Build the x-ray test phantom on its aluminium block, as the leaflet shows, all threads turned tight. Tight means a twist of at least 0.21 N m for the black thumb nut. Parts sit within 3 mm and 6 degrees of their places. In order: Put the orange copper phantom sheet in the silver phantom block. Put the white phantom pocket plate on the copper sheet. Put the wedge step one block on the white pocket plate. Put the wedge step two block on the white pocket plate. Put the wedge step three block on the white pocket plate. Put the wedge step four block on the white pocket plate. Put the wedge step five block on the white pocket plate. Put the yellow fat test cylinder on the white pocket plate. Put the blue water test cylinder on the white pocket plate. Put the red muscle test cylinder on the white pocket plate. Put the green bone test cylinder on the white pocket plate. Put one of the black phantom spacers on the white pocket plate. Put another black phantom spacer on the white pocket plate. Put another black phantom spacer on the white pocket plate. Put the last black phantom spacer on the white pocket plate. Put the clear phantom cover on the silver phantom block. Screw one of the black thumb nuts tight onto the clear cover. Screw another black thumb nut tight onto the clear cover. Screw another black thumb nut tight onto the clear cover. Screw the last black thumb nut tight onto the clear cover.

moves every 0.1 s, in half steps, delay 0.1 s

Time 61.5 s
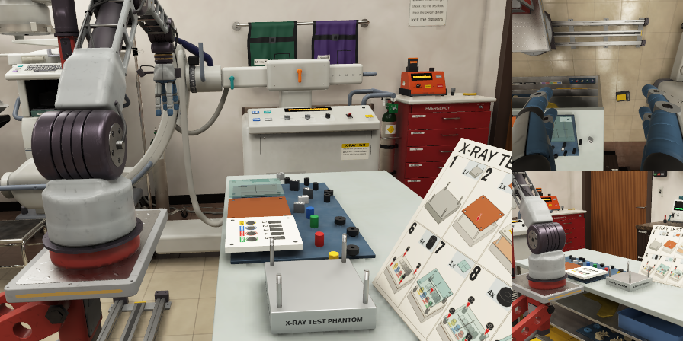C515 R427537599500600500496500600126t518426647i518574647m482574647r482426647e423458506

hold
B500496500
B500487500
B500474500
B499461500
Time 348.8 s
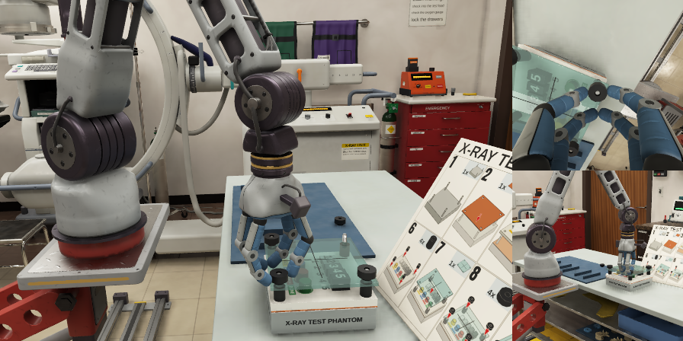C515 R502574391500600500410500456026t517479647i518521647m482508643r482493643e456434419

Rt501497500i500504500m500514503r500486503
R500496500r500492502
R501476506500496500500i500499500r500496501
R507458518500486500500m500502500
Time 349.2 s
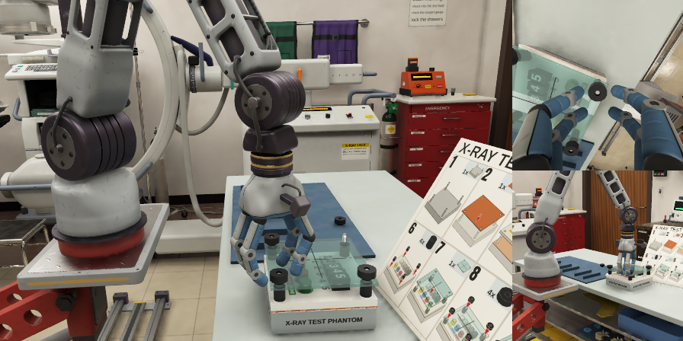C515 R502573391500600500410500456039t518473647i518528647m482525647r482476647e455434419

R517458547500462500500r500498500
R530472577500438500500
R539486599500420500500
R544496605500412500500
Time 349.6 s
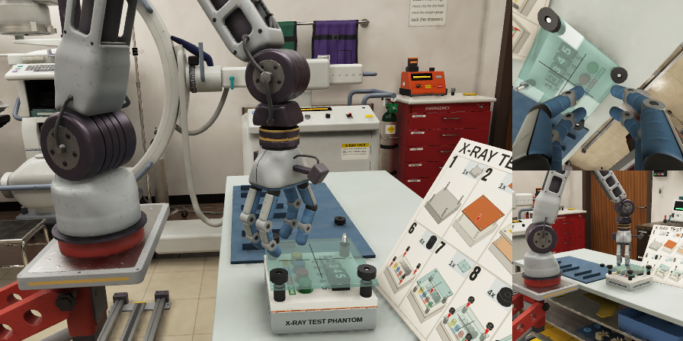C515 R506567400500600500423500436038t518473647i518527647m482526646r482474647e451431425

R545504603500412500500
R546508599501416498500
R550516597503416500500
R553522599502414501500
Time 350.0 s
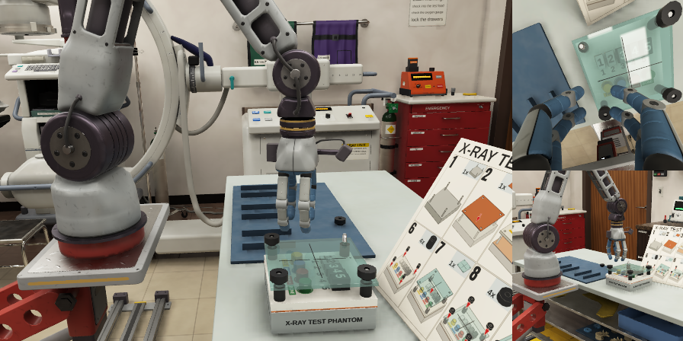C515 R515567420500600499474499403038t518473647i518527647m482526646r482473647e455432433

R555528603500412500500
R557526604501410498500
R560528604503410500500
R561526605503410500500
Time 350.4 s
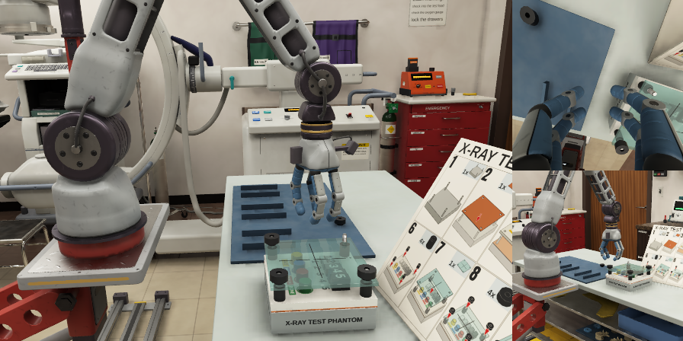C515 R528572444500600499544499410038t518473647i518527647m482526646r482473647e466436441

R563526609501410498500
R563526606501412498500
R561526600501420498500
R553524586502430501500
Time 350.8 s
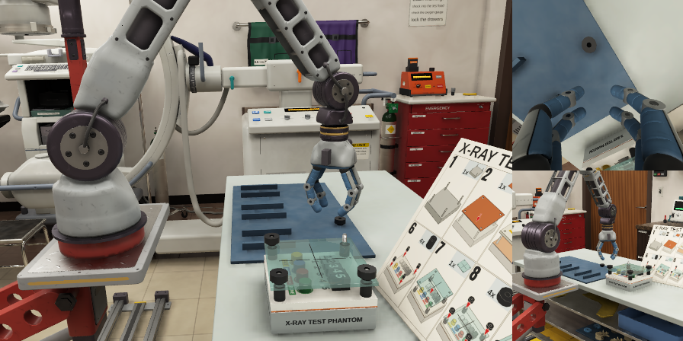C515 R541578466500600499588500453038t518473647i518527647m482526646r482473647e478443451

R538522566502446501500
R525522543501464498500
R513512522501482498500
R506506509
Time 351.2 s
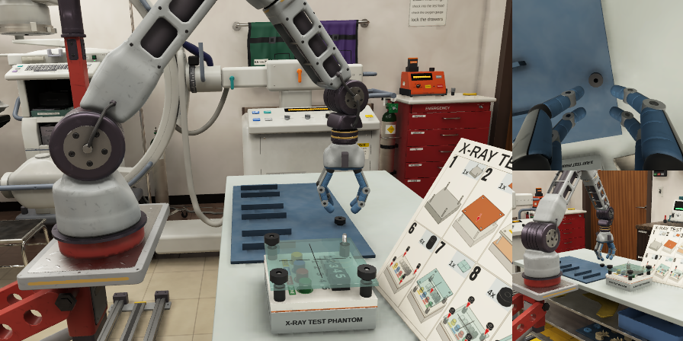C515 R548582478500600499599500486038t518473647i518527647m482526646r482473647e485450459

hold
hold
hold
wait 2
R497520500
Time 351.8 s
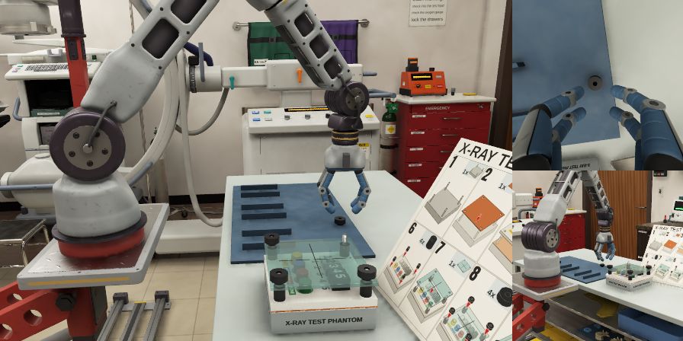C515 R548583478500600500599500487038t518473647i518527647m482526646r482473647e486451460

R493538502
R493544502
R497534500
R501526498
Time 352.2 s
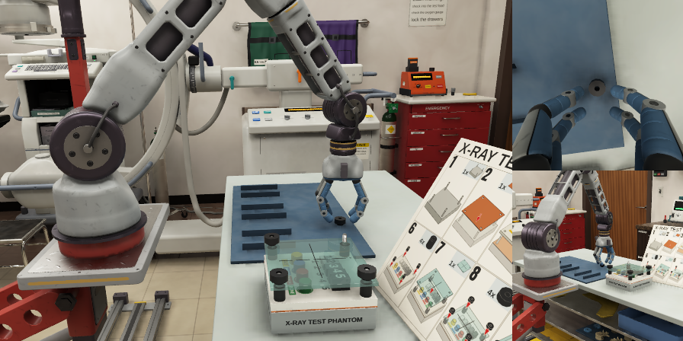C515 R547589479500600500599500487038t518473647i518527647m482526646r482473647e489453461

R500518500t500503500i500497500m500499500r500502500
R500510500t500506500i500494500m500495500r500506500
Rt500509500i500491500m500492500r500509500
Rt500510500i500489500m500489500r500511500
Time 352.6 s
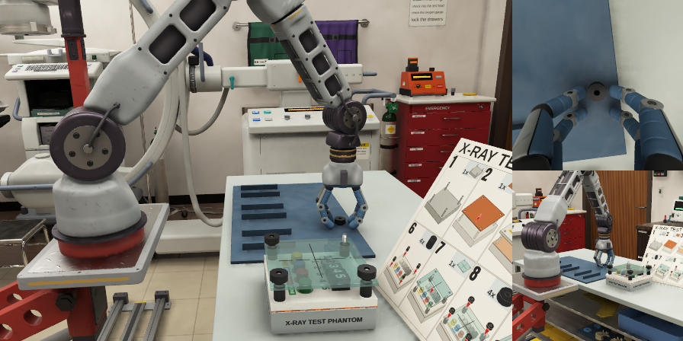C515 R548593479500600500599500487030t518477647i518523647m482524647r482477647e491456461

R500500500t500506500i500494500m500490500r500506500
Rt500500499i500499499m500495500r500506500
Rt500504498i500494498m500499499r500502499
Rt500509497i500488496m500495497r500508497
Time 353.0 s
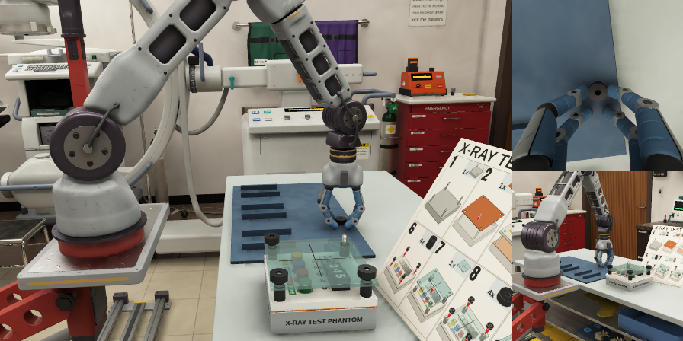C515 R548593479500600500599500487024t518481647i518521648m482514647r482486647e491456461

Rt500514496i500482494m500489495r500513495
Rt500515495i500479492m500486494r500514494
Rm500490496
hold
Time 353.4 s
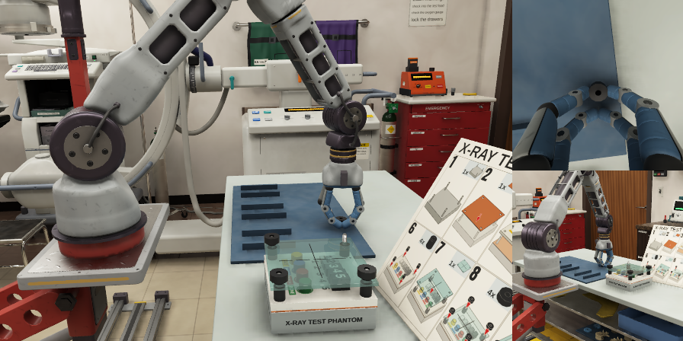C515 R548593479500600500599500487021t518483647i518520647m482507643r482495643e491456461

R500498500
R500480490500492500500
R498460476500480500500
R497450450501456498500
R496452428500432500500
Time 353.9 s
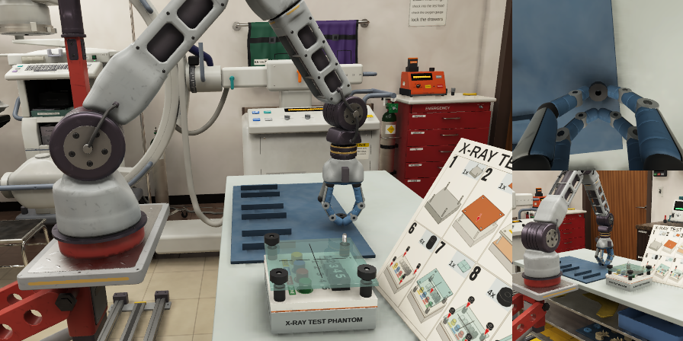C515 R547589476500600500600500493021t518483647i518520647m482507643r482495643e489453460

R495458412500416500500
R495464409500410500500
R494470411500410500500
R493470412498410499500
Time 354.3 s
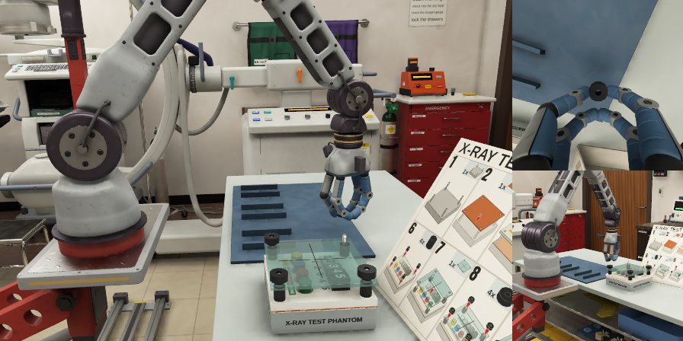C515 R546580460500600501589499545021t518483647i518520647m482507643r482495643e483447450

R491470414498408499500
R489468414497408500500
R489470417497410500500
R488470419498410499500
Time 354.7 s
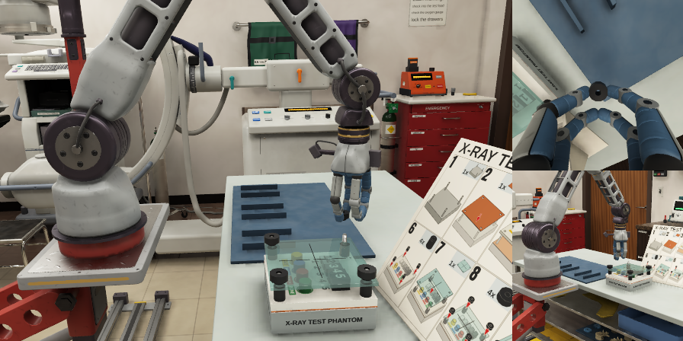C515 R544574442500600501544499590021t518483647i518520647m482507643r482495643e478443441

R486474425500416500500
R483480433499424502500
R486494448497442500500
R492506464498460499500
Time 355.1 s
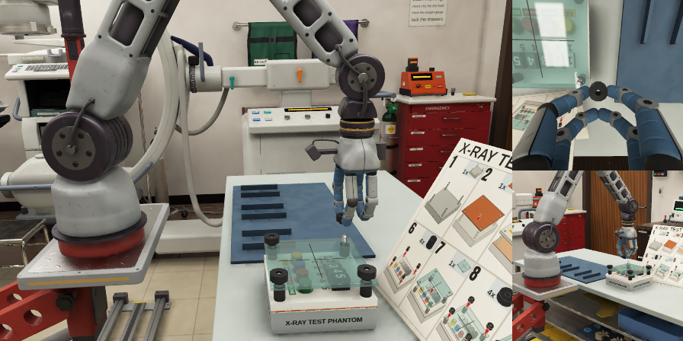C515 R541568427500600501487499599021t518483647i518520647m482507643r482495643e473440434

R496510482500478500500
R498506493
hold
hold
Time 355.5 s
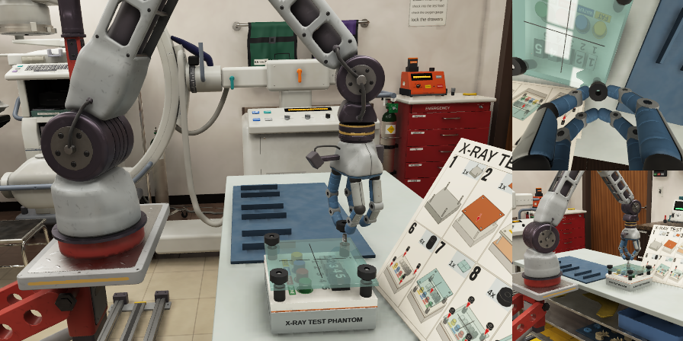C515 R540569422500600501468499595021t518483647i518520647m482507643r482495643e473440432

hold
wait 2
R500502500
R503504500498500499500
R504506498
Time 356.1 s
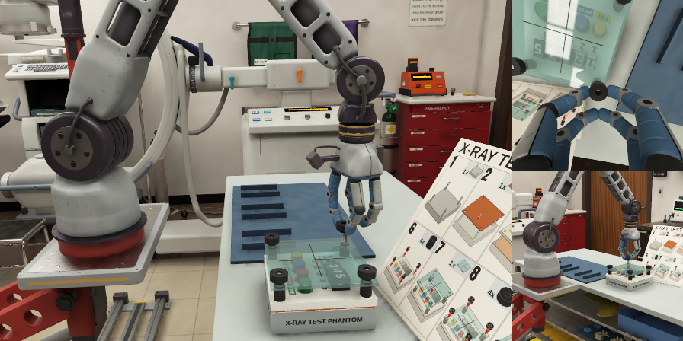C515 R540570422500600500468500595021t518483647i518520647m482507643r482495643e474440432

R503508500
R501512498
R500512500
R500512500
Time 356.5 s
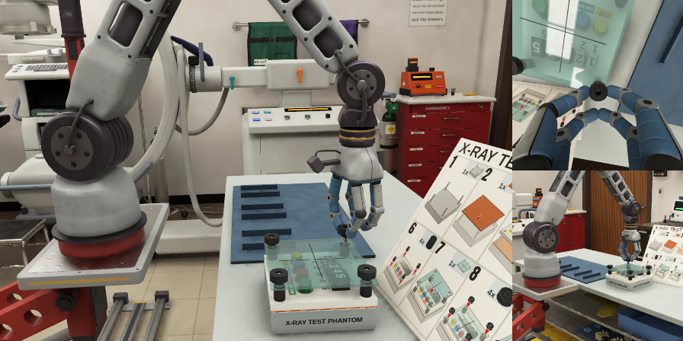C515 R541572422501600500468500595021t518483647i518520647m482507643r482495643e475441432

R500510500
R500508500
hold
hold
R500502493500548500500
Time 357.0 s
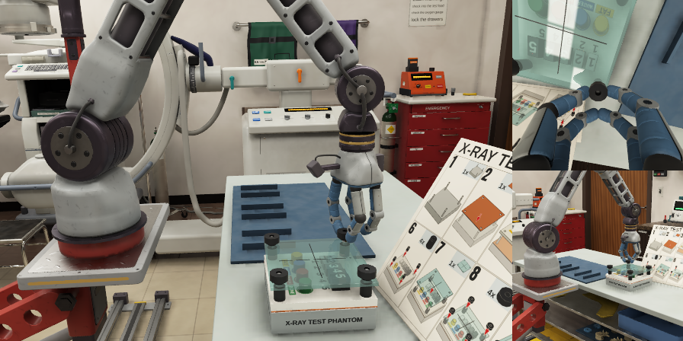C515 R541573422500600500468500595021t518483647i518520647m482507643r482495643e476442431

R501502486500598500500
R497502480500624500500
R493502480500628500500
R489502482500628500500
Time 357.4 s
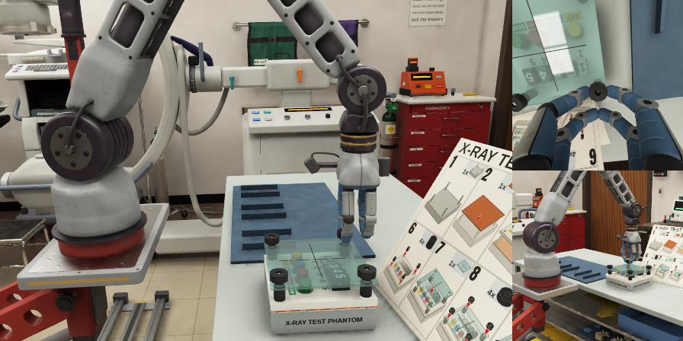C515 R541573419500600499522501598020t518483647i518519647m482507643r482495643e476442430

R485502486500628500500
R483502490500628500500
R479502495500626500500
R478502499500626500500
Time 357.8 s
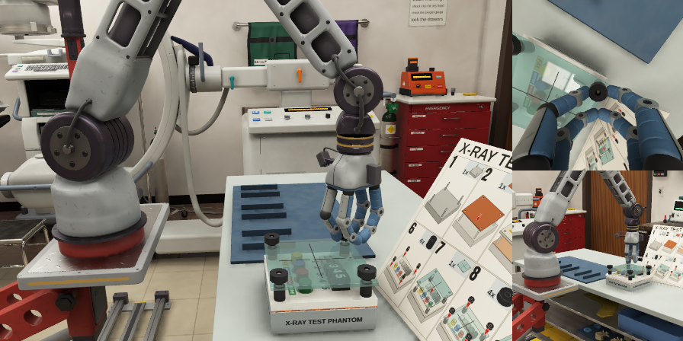C515 R538573416500600499590501543020t518483647i518519647m482507643r482495643e475441429

R480502503500628500500
R480502507500628500500
R482502511500626500500
R485502516500626500500
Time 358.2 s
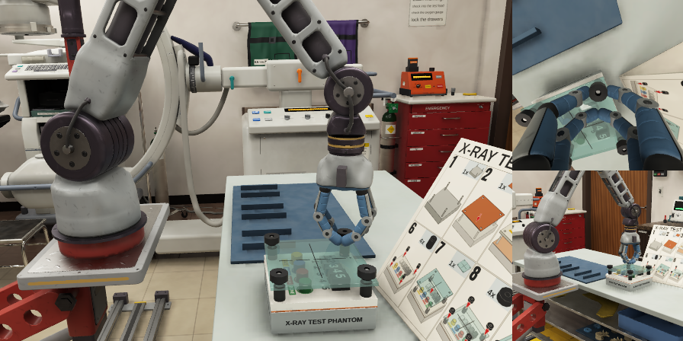C515 R534574417500600500590500456020t518483647i518520647m482507643r482495643e472440429

R489502519502628501500
R493502520502628501500
R499502522500626500500
R503502522500626500500
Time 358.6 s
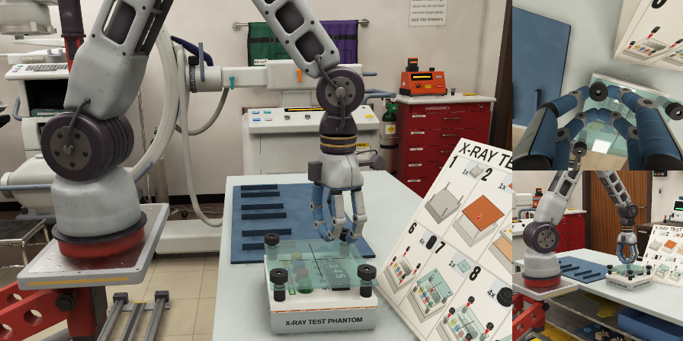C515 R532574420499600501522501402020t518483647i518520647m482507643r482495643e471439430

R507502520500626500500
R511502518502628501500
R515502516502626501500t500510496i500484495m500495498r500505498
R519502511500626500500t500503499i500494499m500498499r500502499
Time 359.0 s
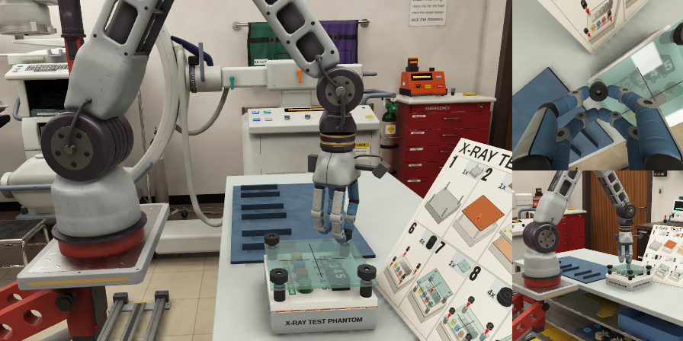C515 R533574424500600500438500422020t518483647i518520647m482507643r482495643e472439432

R517502507500618500500t500499500i500500501m500501500r500499500
R512502504500578500500i500501500
Rt500499500m500501500r500499500
R503500500500506500500i500501499m500501500r500499500
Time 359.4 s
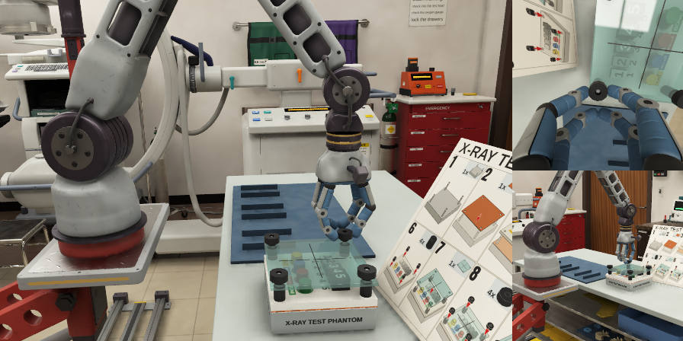C515 R536574425500600500401500487024t518482647i518521648m482508643r482493644e473440433

Rt500497500i500502499m500503500r500497500
Rt500494499i500506499m500509501r500490501
Rt500492499i500508499m500515502r500484502
Rt500495500i500505500m500514503r500485503
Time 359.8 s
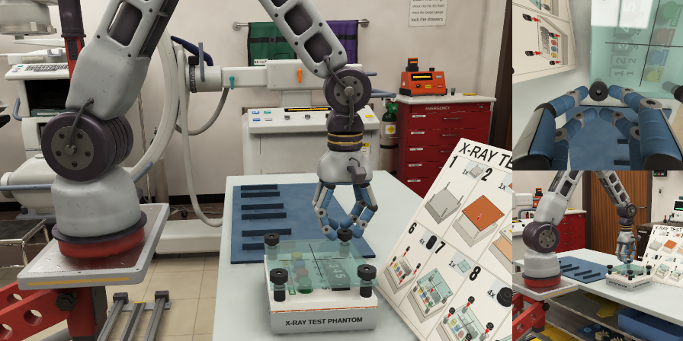C515 R536574425500600500401500490030t518478647i518524647m482511643r482490644e474440433

R496500499500472500500t500498500i500501500r500490502
R488500496500426500500i500498500m500505501
R483500493500390500500
R481500489500376500500
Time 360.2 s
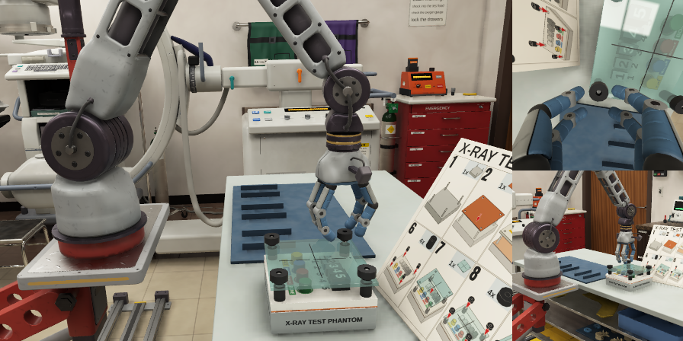C515 R535574425500600500405500467039t518474647i518528647m482525646r482475647e473440433

R484500485500374500500i500499500r500499500
R489498482500374500500
R494498481500372500500
R499500482498372499500
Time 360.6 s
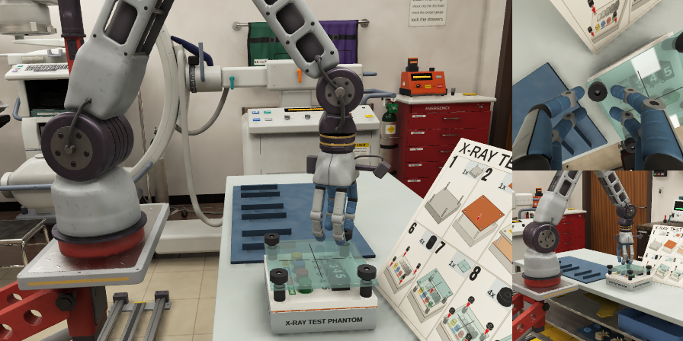C515 R532574422500600501465500406037t518474647i518527647m482526646r482474647e471439432

R503500482498374499500
R507500483500374500500
R512500484500374500500
R515500486500374500500
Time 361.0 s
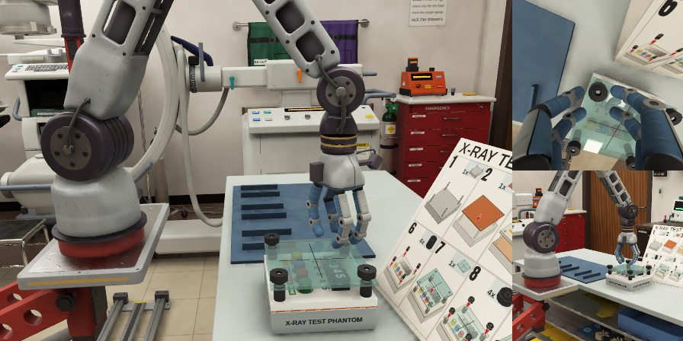C515 R532574418500600500551500414037t518474647i518527647m482526646r482474647e471439430

R514500491500374500500
R516500495500372500500
R518500499500372500500
R519502501500374500500
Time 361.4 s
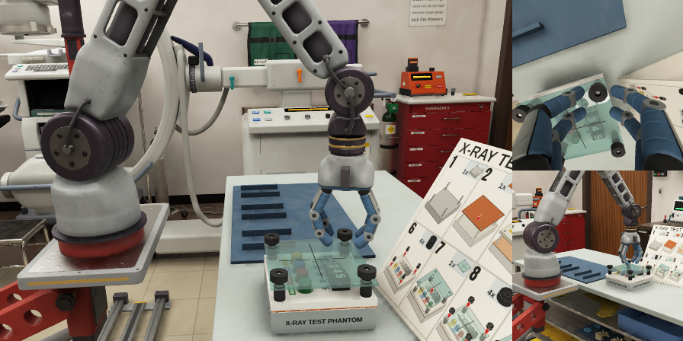C515 R535574416500600500599500486037t518474647i518527647m482526646r482474647e473440429

R518500506500374500500
R516500512500374500500
R514500515500374500500
R510500517500374500500
